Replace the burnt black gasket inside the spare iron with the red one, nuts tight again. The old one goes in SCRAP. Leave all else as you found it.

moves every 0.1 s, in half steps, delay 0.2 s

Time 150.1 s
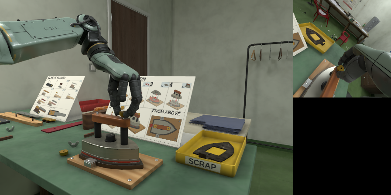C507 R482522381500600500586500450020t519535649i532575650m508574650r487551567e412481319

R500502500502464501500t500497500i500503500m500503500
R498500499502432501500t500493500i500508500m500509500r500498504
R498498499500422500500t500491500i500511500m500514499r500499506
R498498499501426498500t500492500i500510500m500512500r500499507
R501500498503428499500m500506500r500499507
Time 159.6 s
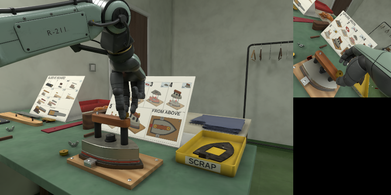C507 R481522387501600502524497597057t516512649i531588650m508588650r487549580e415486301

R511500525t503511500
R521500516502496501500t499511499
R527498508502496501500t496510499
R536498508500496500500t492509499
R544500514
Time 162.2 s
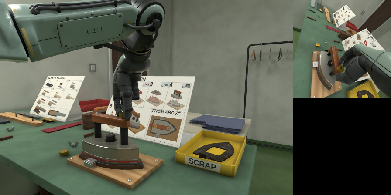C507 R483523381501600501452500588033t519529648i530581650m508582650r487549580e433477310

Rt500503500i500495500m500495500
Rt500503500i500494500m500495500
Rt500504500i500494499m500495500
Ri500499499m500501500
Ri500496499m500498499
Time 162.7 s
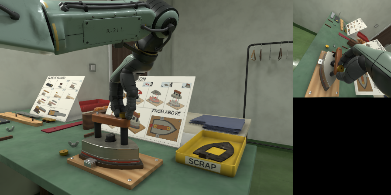C507 R482523381499600500439499579022t519533648i530574651m508575650r487549580e435476311

Rt501515496i499491497m500492496r500500497
Rt503526491i498485495m499486494r500500496
Rt503531489i497482494m499484493
Ri497483494r500500496
R500500500499504497500t503530489i497483494
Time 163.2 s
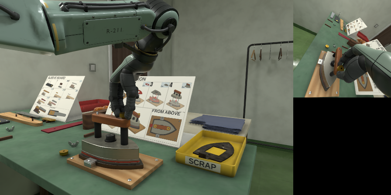C507 R482523381499600500439499580018t520536648i531572650m508573649r487549576e435476311

R500502500499532497500r500500497
R501502498500566500500r500501497
R501502498500582500500
R503502499501584498500m499483493r500501497
R503500499501580498500
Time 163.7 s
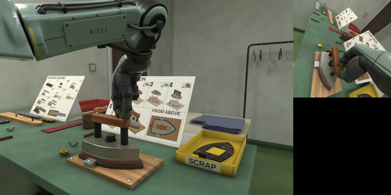C507 R482523381499600500477500597016t515537648i531569649m508574650r487550572e425482305

R504500500499574497500t511529489i497487495m499482492r500501497
R505500498499558497500
R505500498501532498500t516529490i497489496r500501498
hold
Rt517529490m497480491r500501499
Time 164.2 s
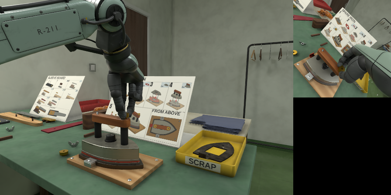C507 R482523381500600500532500595014t511538647i532567649m509575650r487551568e412488298

R505500498
R505500498498514499500t517529489i496488495m498481491
R505500498498540499500
R505500498500558500500i495486494
R506500496500546500500
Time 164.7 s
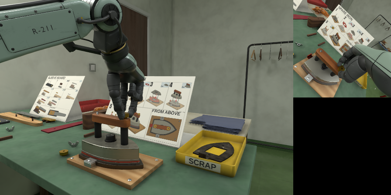C507 R482523381500600500545500589014t516538647i532569649m507574650r487552567e410488298

hold
R506500496499508497500
Rt515529489
hold
hold
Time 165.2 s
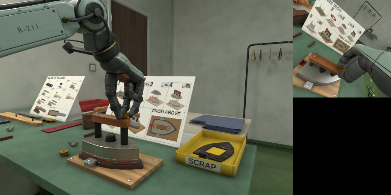C507 R482523381500600501561499579015t516538647i532569650m507574650r487552567e407489297

R506500496499522502500t516530489
R507502494499548502500
R505502494498562499500
R505500494499548497500
hold
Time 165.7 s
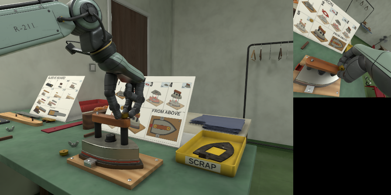C507 R482523381500600500581500559015t519537648i532570650m507574650r487552567e405489298

Rt499525490i496483494m500479491
R504498486497504501500t489515493i498486495m500483493
hold
Rt491516494i497486495m500483493
R502502486t490510496i497491496m501487494r500499502
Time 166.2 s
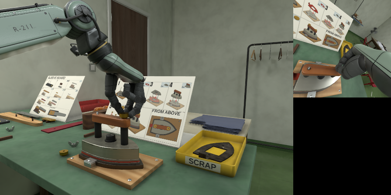C507 R482523382500600500586499552000t535552644i531565649m506571650r487552567e405489299

Rt487493502i499505500m502501498r500498506
Rt488476505i501518501m501514500r500495509
R502500486t487472505i501520501m501516500r500497509
Rt485472503i501520500m501515500r500500507
R502500496t490485500i500509500m501506500r500501504
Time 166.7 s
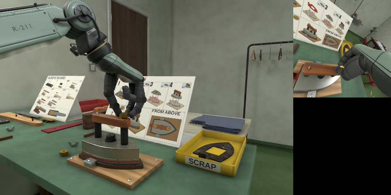C507 R482523381500600500586500551029t527533648i531580650m507583650r487547576e405489298

R498500504t496497500i499502500
Rt500503500
Rm500499500
hold
hold
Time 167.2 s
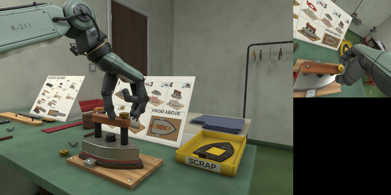C507 R482523380500600500586500551046t519523649i530588650m508589650r487548580e405489298

Rt500501500
R500494500
R499488502
R499494502
R499506502
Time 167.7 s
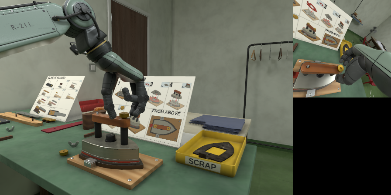C507 R482522380500600500586500551045t519524649i530588650m508588650r487548580e405489298

R500510500500482500500
R500504500500460500500
R501500498500448500500
R501498498502446501500
R502498501502462501500
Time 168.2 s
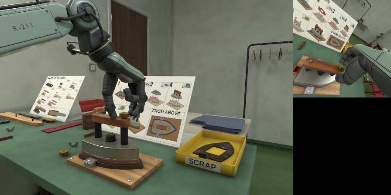C507 R482523381500600499570500571045t519524649i530588650m508588650r487548580e406489297

hold
hold
hold
hold
hold
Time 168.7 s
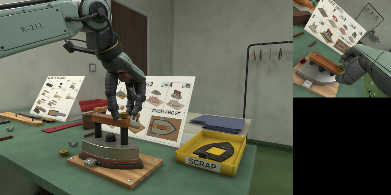C507 R482523381500600500557500582045t519524649i530588650m508588650r487548580e408489297

R501502498i500499500
Rt500504500i500496500m500496500
R500502500t500505500i500495500
Ri500495500m500495500
Rt500504500i500495500m500495500
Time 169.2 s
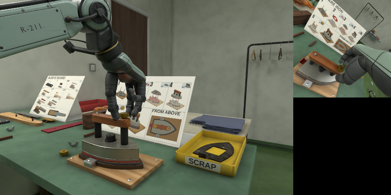C507 R482523381500600500558500582039t519527649i530585650m508585650r487548580e408489297

Rt500504500i500495500m500495500
Rt500504500i500495500m500495500
Rt500504500i500495500m500495500
Rt500504500i500495500m500495500
Rt500504500i500495500m500495500
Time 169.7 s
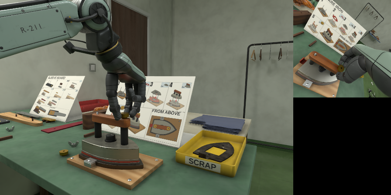C507 R482523381500600500558500582025t520533649i530577650m508578650r487548580e408489297

Rt500504500i500500499m500495500
Rt500505499i500496499m500498499
Rt501517495i499491497m499493497r500501497
Rt502523492i498487496m499490495r500500496
Rm499489495
R500500500500504500500t502522493i498487496m500488495r500500497
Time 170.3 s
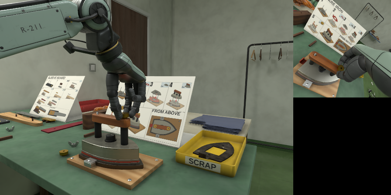C507 R482523381500600500558500582018t520537648i531574650m508575650r487549578e408489297

R500500500500526500500r500500497
R500500500500550500500t502523492r500500497
R498500499500560500500t504524492i497487496m499489495r500500497
R499500497498562499500m499488495r500501497
R502500496498554499500t510528490i497486495m499485493r500501497
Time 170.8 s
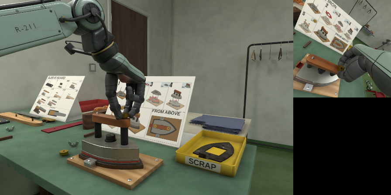C507 R482523381500600501577500564016t516538648i532572650m509574649r487548573e405489297

R502500496500532500500t513530489i496485495m499483493r500501497
Rt515530489
Ri497485494r500501498
Ri497484494r500502499
Rt514531488i497483493
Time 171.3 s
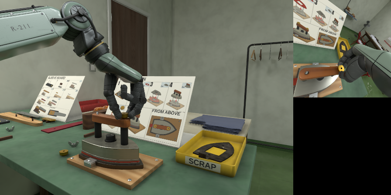C507 R482523381501600501593499538015t513538648i531573650m509573649r487550569e404489299

R498500499499510502500
R498500499499530502500t515531488r500500499
R497500501498546499500
R498498504498550499500i496481493m499489495
R498498504500540500500t516530488i495480492
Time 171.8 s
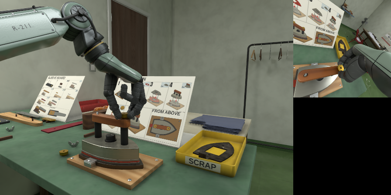C507 R482523380500600500597500523013t515539647i532574650m508569648r487552567e405488302

R498498504500522500500
Rt520529488
hold
Rt522530488i495480492
R498498504t513517495i497488496m499494497
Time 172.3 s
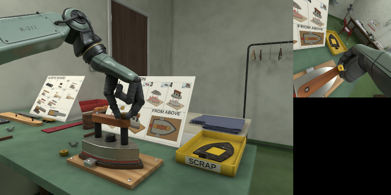C507 R482523380500600500600500501012t512540647i532574650m508570648r487551567e406487306

R498500504t501501500i500499500m500499500
Rt500499500i500501500m500501500
R499498502
Rt502499500i499501500
Rt502499500m500501500
Rt502496500i500504500m500504500
Rt506491501i499508499m500510500r500498505
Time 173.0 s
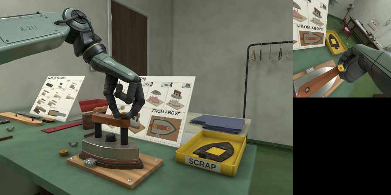C507 R482523380500600500600500500017t510538647i533576650m508572649r487551567e406487306

R499492502t509487501i498511499m501516500r500498506
R500476500500498500500t506488502i499510500m500514501r500499506
R496464500503494499500t503491501i499508500m500510501r500499507
R486460502505486494500r500499506
R471464506509480491500r500499505
